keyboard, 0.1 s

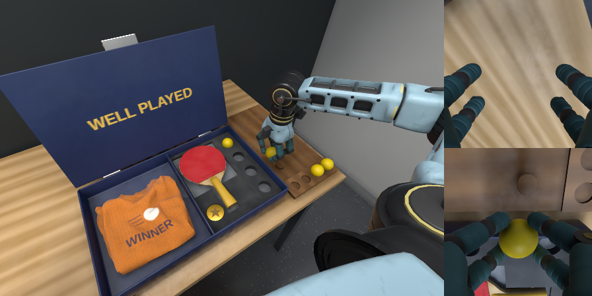R 155 506 428, 2 100 1, 53 -1 -85, 15, tips 19 -15 130, 19 17 131, -19 19 131, -19 -18 131. L -424 411 64, 0 100 0, 3 0 -100, 69, tips 19 43 131, 19 -42 131, -19 -43 131, -19 43 131. Base. Head -32 49. Camera 1403, 0 75 66, 100 0 0

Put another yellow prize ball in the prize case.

R> a10 w4 i1 x4
